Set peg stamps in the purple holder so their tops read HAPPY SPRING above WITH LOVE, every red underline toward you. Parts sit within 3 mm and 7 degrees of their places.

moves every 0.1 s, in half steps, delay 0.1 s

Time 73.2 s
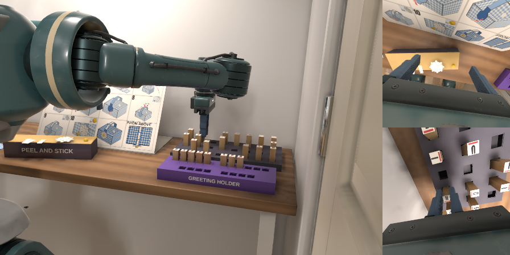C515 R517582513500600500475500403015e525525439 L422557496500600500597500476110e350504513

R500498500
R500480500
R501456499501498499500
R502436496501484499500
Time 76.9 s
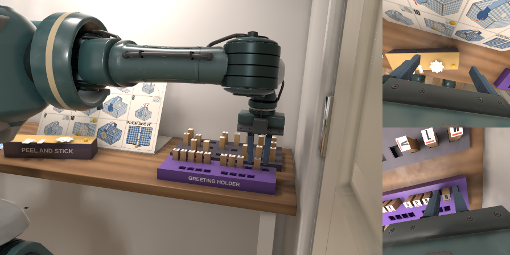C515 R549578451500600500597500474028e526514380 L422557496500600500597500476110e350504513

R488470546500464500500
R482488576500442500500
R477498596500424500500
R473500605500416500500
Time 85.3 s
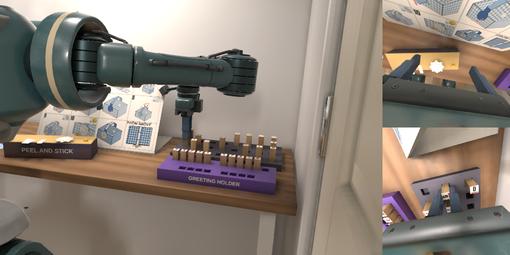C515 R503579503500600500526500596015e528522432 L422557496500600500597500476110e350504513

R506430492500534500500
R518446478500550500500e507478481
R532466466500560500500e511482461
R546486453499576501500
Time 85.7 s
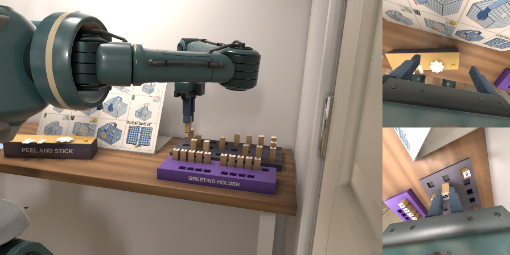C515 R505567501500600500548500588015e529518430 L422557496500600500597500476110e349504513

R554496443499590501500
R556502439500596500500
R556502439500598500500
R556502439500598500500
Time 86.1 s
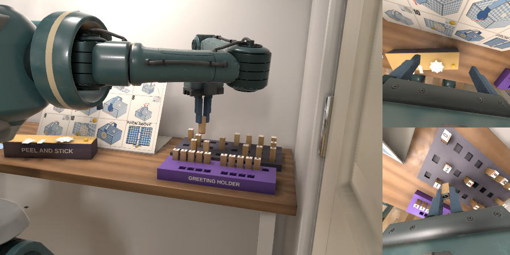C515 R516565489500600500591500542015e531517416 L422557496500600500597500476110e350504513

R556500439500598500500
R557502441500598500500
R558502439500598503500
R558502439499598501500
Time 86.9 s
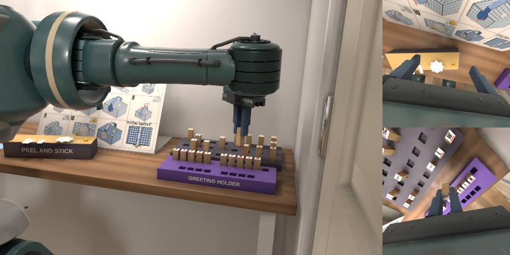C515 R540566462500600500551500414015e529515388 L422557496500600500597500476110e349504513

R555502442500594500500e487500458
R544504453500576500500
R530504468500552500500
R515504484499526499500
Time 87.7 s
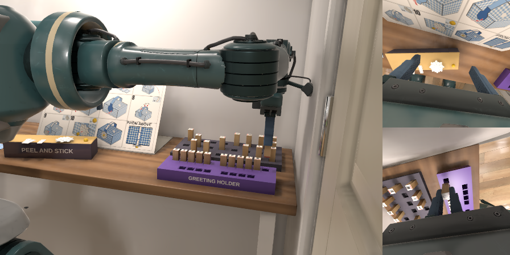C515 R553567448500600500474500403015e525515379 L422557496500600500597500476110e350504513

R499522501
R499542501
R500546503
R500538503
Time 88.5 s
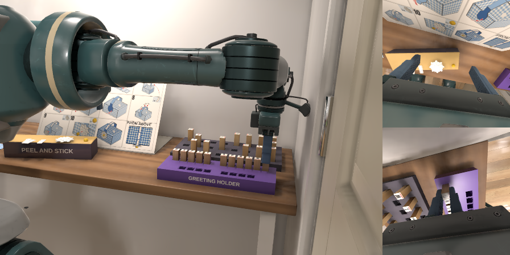C515 R553579448500600500474500403015e526515379 L422557496500600500597500476110e350504513

R500508500
hold
hold
R500496500
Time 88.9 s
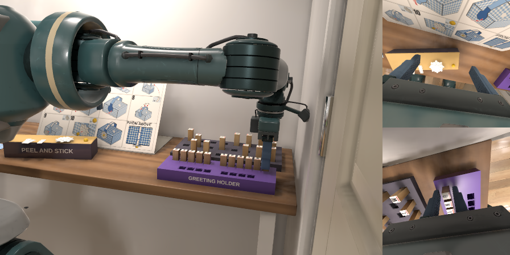C515 R553582448501600500474500403028e526515380 L422557496500600500597500476110e350504513

R500472500
R501450504
R510454523
R522472548
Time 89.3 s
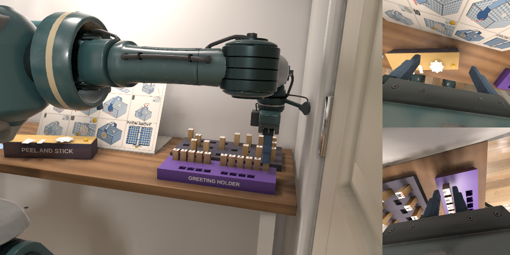C515 R553576449500600500475500403028e526515379 L422557496500600500597500476110e350504513

R534490580
R540502598
R535510587
R525512561
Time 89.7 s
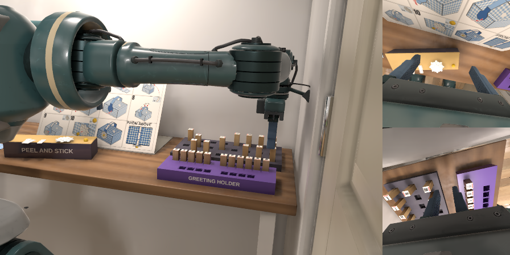C515 R560573464500600500474500403028e530517395 L422557496500600500597500476110e350504513

R514506530
hold
hold
hold
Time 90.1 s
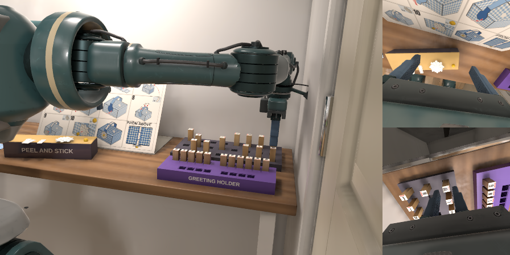C515 R563574472500600500475500403028e532518404 L422557496500600500597500476110e350504513

R500520500
R501538501
R501538501
R501526501500500500472
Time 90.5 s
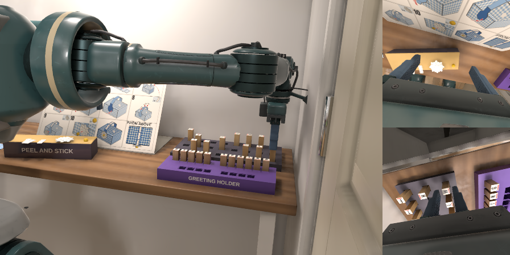C515 R563578472500600500474500403028e532519405 L422557496500600500597500476110e349504513

R500512500
R500504500
hold
hold
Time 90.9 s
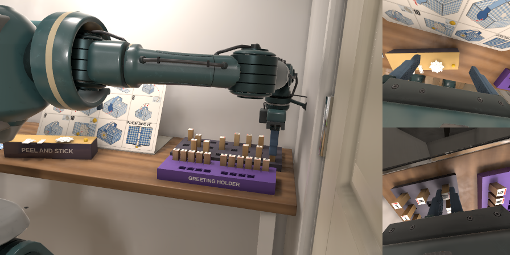C515 R564582472500600500474500403015e532519405 L422557496500600500597500476110e350504513

hold
R500496500
R500478500
R500456500
R496438498
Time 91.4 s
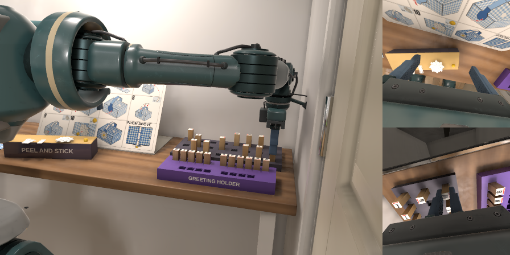C515 R564579472500600500475500403015e532519405 L422557496500600500597500476110e350504513

R490430495
R467444487
R439466477
R413486466
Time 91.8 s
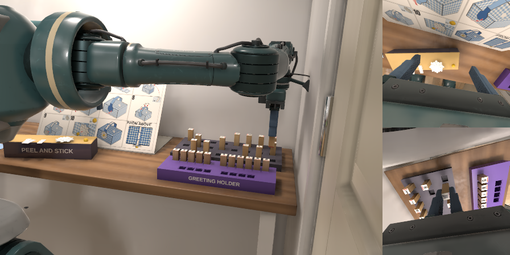C515 R558566471501600500474500403015e531517399 L422557496500600500597500476110e350504513

R395498458
R388504456e486496437
R385504456e486502445
R383504457e487502453
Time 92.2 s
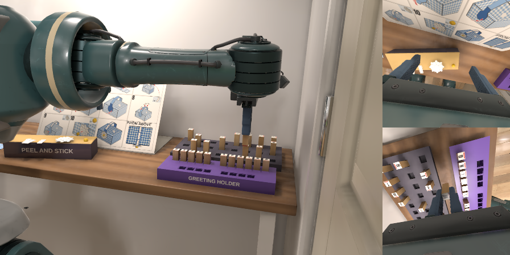C515 R536565462501600500475500403015e528516386 L422557496500600500597500476110e350505513

R383502457e488500460
R385504456e487498468
R389506457e491502475
R411506467
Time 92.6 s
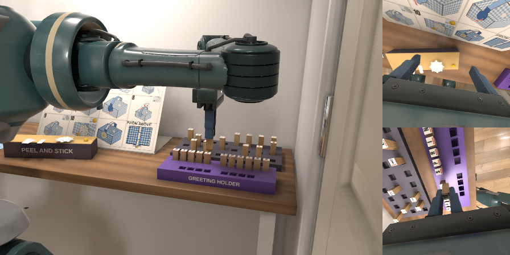C515 R515565454501600500474500403015e526516380 L422557496500600500597500476110e350504513

R439508477
R468506488
hold
hold
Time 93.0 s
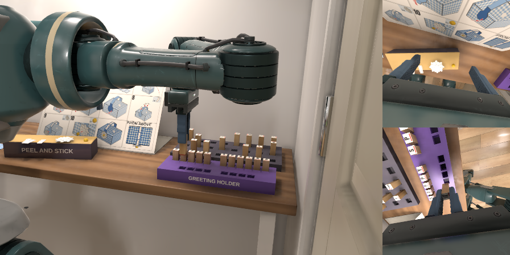C515 R501567449501600500474500403015e525516378 L422557496500600500597500476110e350504513

R500500500
R500504500
R500522500
R501540501
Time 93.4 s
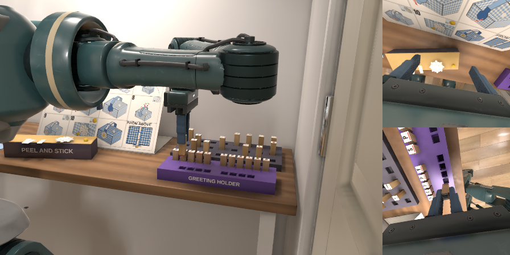C515 R501568449500600500474500403015e525516378 L422557496500600500597500476110e350504513

R501544501
R500538503501500501500
R499534501
R500532500
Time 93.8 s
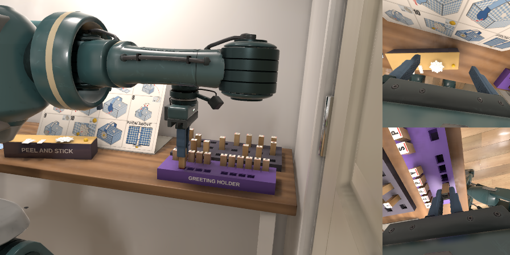C515 R501577449500600500474500403015e525515378 L422557496500600500597500476110e350504513

R500526500
R500518500500500500513
R500508500
hold
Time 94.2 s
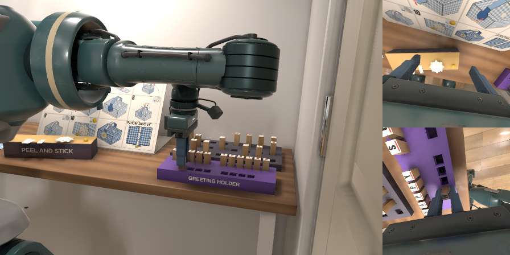C515 R501582449500600500474500403022e525515379 L422557496500600500597500476110e349504513

hold
R500494500
R500472500
R501450504
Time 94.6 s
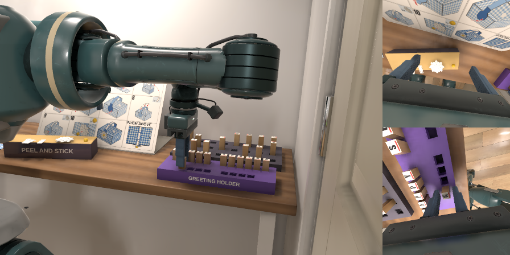C515 R501581449500600500474500403028e525515379 L422557496500600500597500476110e349504513

R506454524
R511472552
R517490584
R523498609
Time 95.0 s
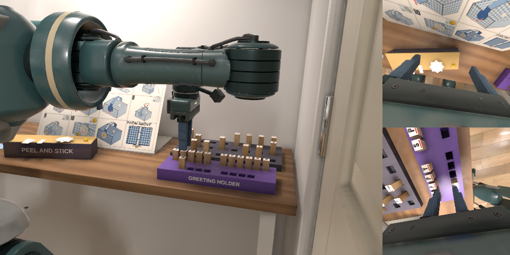C515 R502572457500600500474500403028e527515384 L422557496500600500597500476110e349504513

R524504619
R522506614
R519510593e504504588
R514510563e498500558
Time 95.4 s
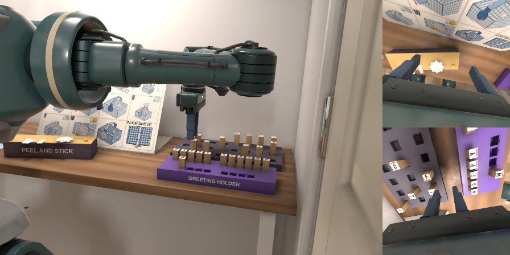C515 R507573481499600499474499403028e532518408 L422557496500600500597500476110e350504513

R508506533e499500528
Re500500508
hold
R500500500
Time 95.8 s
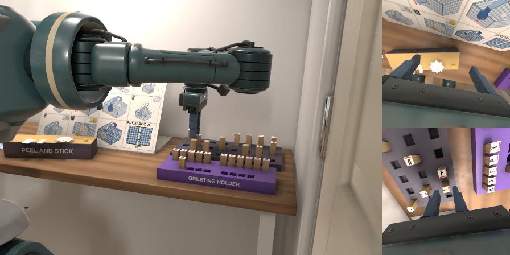C515 R508574487500600500474500403028e531518416 L422557496500600500597500476110e350504513

R500504500
R500520500
R500534500
R499534501
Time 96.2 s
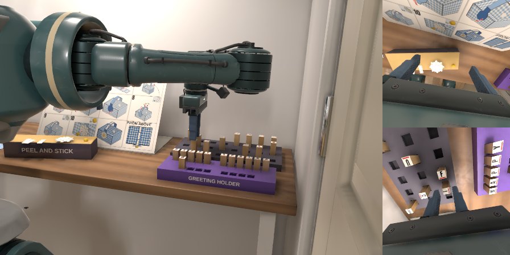C515 R508577487500600500474500403028e531519416 L422557496500600500597500476110e350504513

R500526500500500500472
R500514500
hold
hold
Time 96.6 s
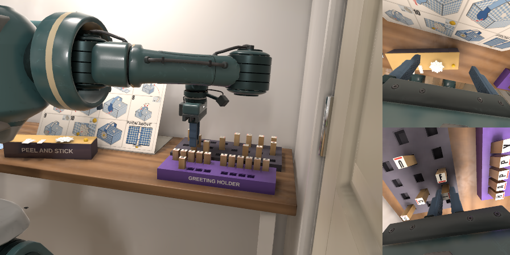C515 R508582487500600500474500403016e531520416 L422557496500600500597500476110e349504513

R500496500
R500478500
R500458500
R502438496
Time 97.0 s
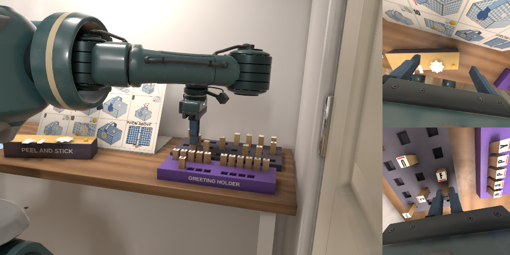C515 R508579487500600500474500403015e531520416 L422557496500600500597500476110e349504513

R501428489
R498444464
R496468436
R495488408
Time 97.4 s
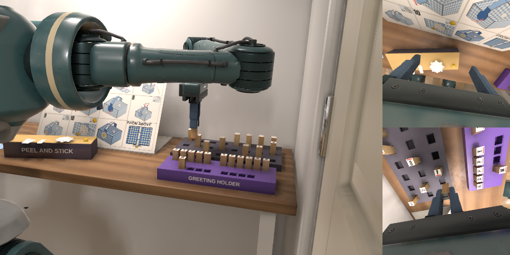C515 R508566482500600500475500403015e532517412 L422557496500600500597500476110e349504513

R493500391
R492504383
R490504388
R492508410e468502405
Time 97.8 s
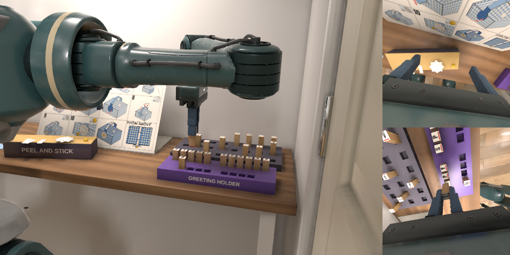C515 R507565459500600501474501403015e529516390 L422557496500600500597500476110e349504513

R495508437e474506435
R499506469
hold
hold
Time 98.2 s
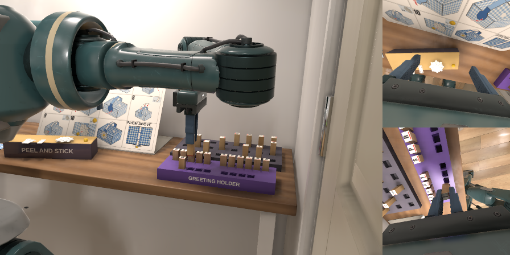C515 R506567447500600500474500403015e523516374 L422557496500600500597500476110e349504513

hold
R500522500
R500544500
R501546501
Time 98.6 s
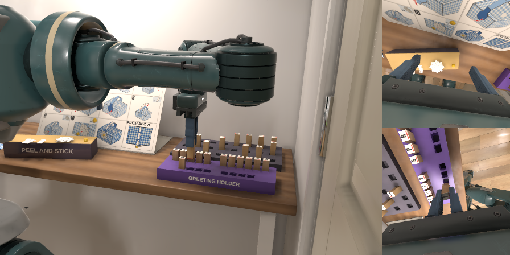C515 R506570447500600500474500403015e523516374 L422557496500600500597500476110e350504513

R500536500
R500532500
R499532501
R499526501
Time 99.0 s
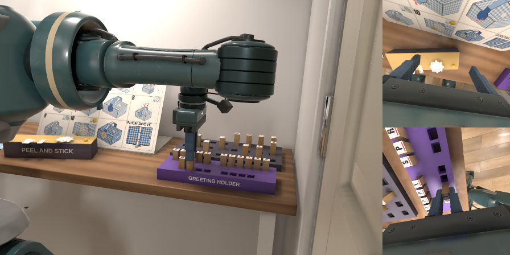C515 R506578447500600500474500403015e523515375 L422557496500600500597500476110e350504513

R500518500500500500513
hold
hold
hold
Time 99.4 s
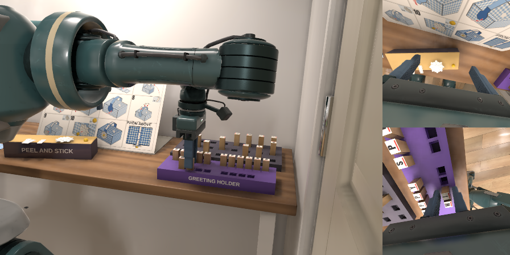C515 R506582447500600500474500403028e524515375 L422557496500600500597500476110e350504513

R500496500
R500472500
R503450503500498500500
R519456518500486500500
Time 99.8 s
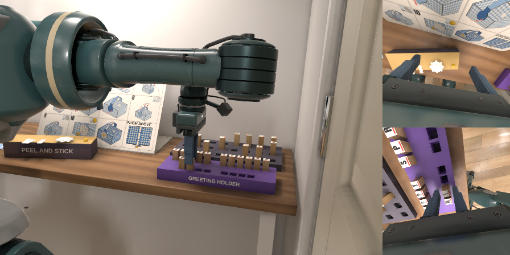C515 R506578447500600500475500403028e524515375 L422557496500600500597500476110e350504513

R539472537500470500500
R559488560500450500500
R577496576500436500500
R585502582501432499500
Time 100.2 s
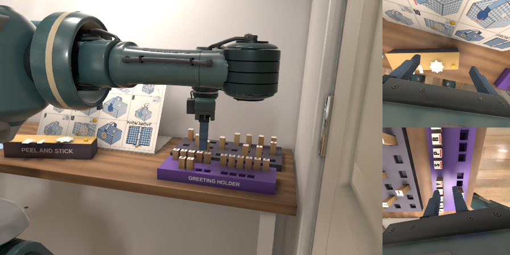C515 R516572457499600500502500400028e526515381 L422557496500600500597500476110e350504513

R586502584500430497500
R586502584500430497500
R586502584501430499500
R588502585501428499500e510502588
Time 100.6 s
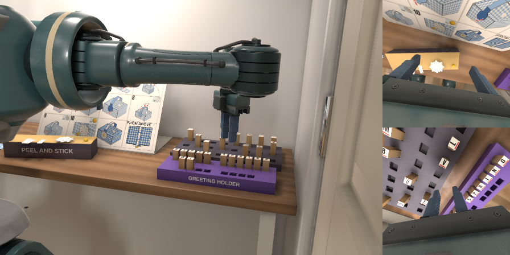C515 R534572475499600500552500414028e531517398 L422557496500600500597500476110e350504513

R588502585500428497500e504500594
R589502587500430497500e495500602
R585504582500434497500e486502607
R569506567501444499500
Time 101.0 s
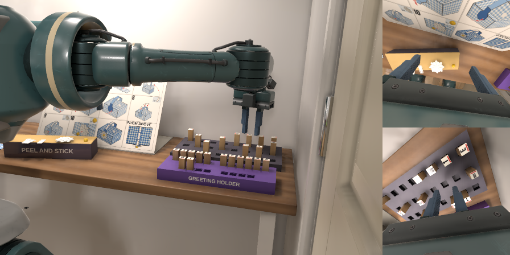C515 R555573495499600499590501457028e530518425 L422557496500600500597500476110e349504513

R547508544501462499500
R526506523502480496500
hold
hold
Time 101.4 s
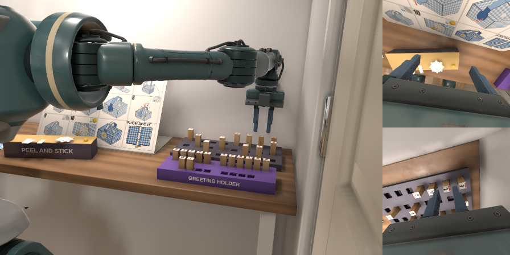C515 R561574501500600500597500474028e528518434 L422557496500600500597500476110e350504513

hold
R500520500500500500500
R500538500
R500538500
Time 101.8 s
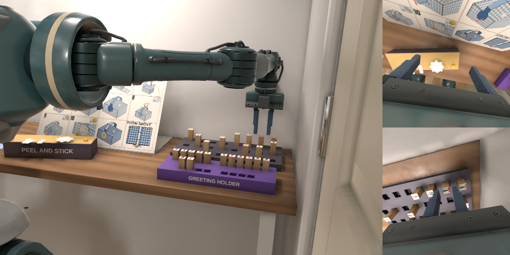C515 R561577501500600500597500474028e528519434 L422557496500600500597500476110e350504513

R500526500500500500472
R500514500
hold
hold
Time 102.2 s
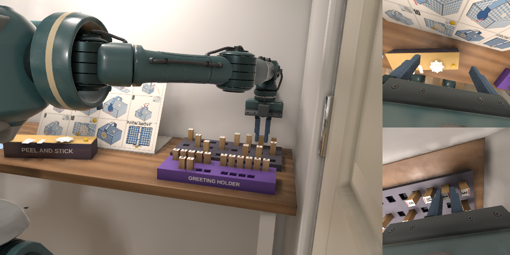C515 R561582501500600500597500475015e528521434 L422557496500600500597500476110e349504513

R500496500
R500478500
R499456499500502500500
R497436497500518500500
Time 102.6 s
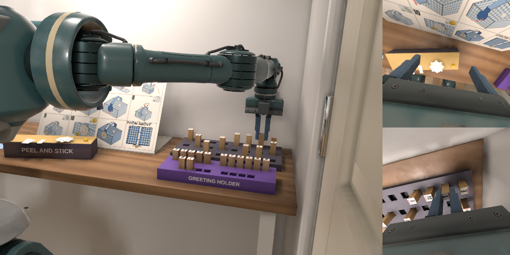C515 R561577501500600500597500474015e528519434 L422557496500600500597500476110e350504513

R492430491500534500500
R473446470500542500500
R450468445500546500500
R431486420500558503500
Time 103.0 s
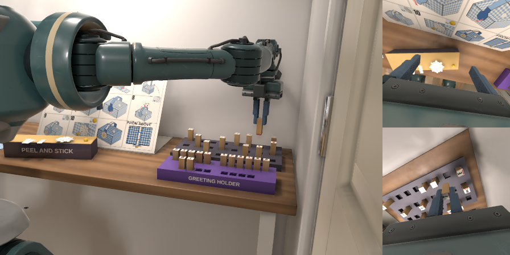C515 R557566497501600500587499451015e529517429 L422557496500600500597500476110e349504513

R417498405500568503500
R409502399500574503500
R406504399500574503500
R406504399498574504500
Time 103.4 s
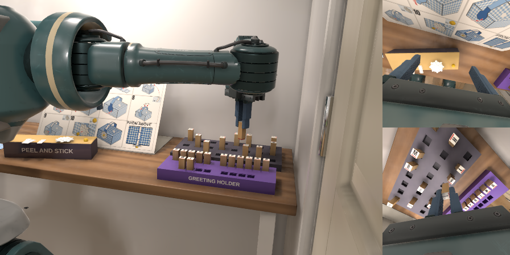C515 R539565477501600501552500415015e532517405 L422557496500600500597500476110e349504513

R409504399498576504500
R409504399500576503500e472504404 Le500498500
R410506403500572503500e467508409
R428508423500558503500e470506430
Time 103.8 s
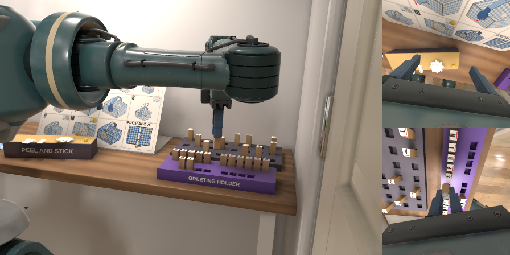C515 R518566453501600501493501400015e525517378 L422557496500600500597500476110e349504513

R450508445497540503500e476502452
R473504473499520501500
hold
R499502499
